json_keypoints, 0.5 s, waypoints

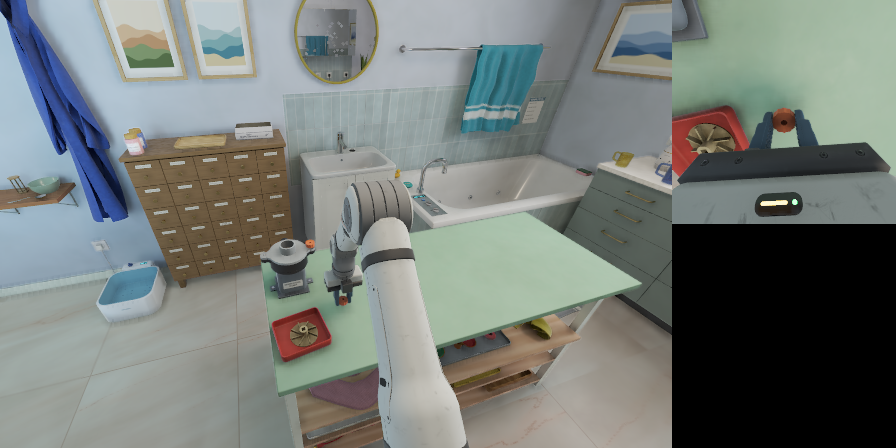R 639 -27 869, -1 0 -100, 7 -100 0, 29. Camera 11 131 1598, 81 -17 -55, -21 -98 0
{"arm": {"points": [639.3, -26.7, 988.6, 636.8, -2.3, 868.6, 640.4, -51.2, 868.6]}}

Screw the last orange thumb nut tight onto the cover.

{"arm": {"points": [668.4, 20.8, 1069.7, 661.5, 28.3, 949.7, 673.6, 12.2, 949.7]}}
